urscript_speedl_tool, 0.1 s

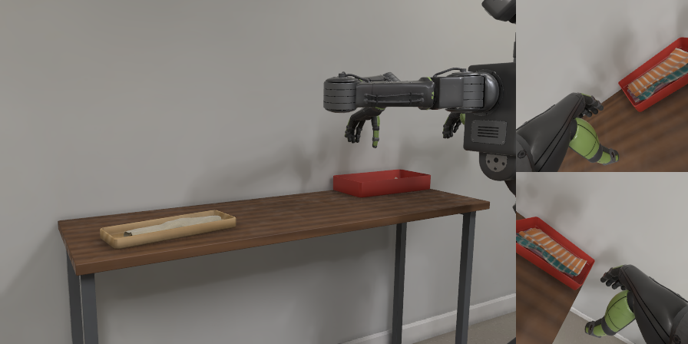R 753 157 1829, -4 100 8, -45 -9 89, 80, tips 15 -1 124, 21 94 125, 4 94 125, -12 95 122, -28 95 106. L 363 154 1631, -4 100 9, 47 10 -88, 80, tips 15 1 124, 21 -94 125, 4 -95 126, -12 -95 121, -27 -96 106. Base. Camera 376, 0 16 99, 100 0 0

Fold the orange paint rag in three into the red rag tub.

speedl(in_tool([-0.009, -0.023, -0.006, 0.07, -0.02, 0.00]), a=5) # right
rq_move(42) # right
set_thumb([0.000, 0.000, 0.000]) # right
set_index([0.000, 0.000, 0.000]) # right
set_middle([0.000, 0.000, 0.000]) # right
set_ring([0.000, 0.000, 0.000]) # right
set_little([0.000, 0.000, 0.000]) # right
speedl(in_tool([-0.019, 0.022, -0.012, 0.00, 0.00, 0.00]), a=5) # left
rq_move(42) # left
set_thumb([0.000, 0.000, 0.000]) # left
set_index([0.000, 0.000, 0.000]) # left
set_middle([0.000, 0.000, 0.000]) # left
set_ring([0.000, 0.000, 0.000]) # left
set_little([0.000, 0.000, 0.000]) # left
set_base([0.000, 0.000, 0.00])
